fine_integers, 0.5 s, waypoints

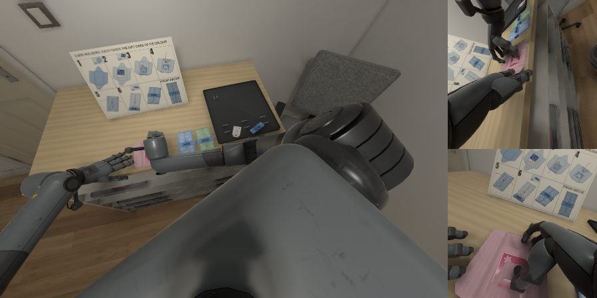R 575 16 865, 16 32 -94, 88 -48 -2, 33, tips 17 12 110, 27 80 113, 6 44 75, -13 40 67. L 543 221 878, 19 16 -97, -26 96 11, 47, tips 71 -87 87, 34 -146 93, 6 -155 98, -22 -148 92. Base. Camera 98 -39 1529, 36 -27 -89, -61 -79 0
57456,1579,86519,-25092,-14763,-4430,3344,1745,1223,11009,2695,8039,11262,560,4394,7472,-1308,3998,6674,54276,22076,87765,-3656,29044,1997,4692,7084,-8722,8662,3372,-14585,9286,560,-15544,9822,-2233,-14819,9218,0,0,0

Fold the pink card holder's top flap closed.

57493,1566,85905,-25103,-14799,-4330,3412,1646,1122,11210,2696,8038,11329,560,4394,7399,-1325,3997,6684,56461,23209,85306,-3461,28658,1324,4755,7085,-8726,8658,3361,-14603,9290,560,-15692,9709,-2222,-14817,9223,3,0,0
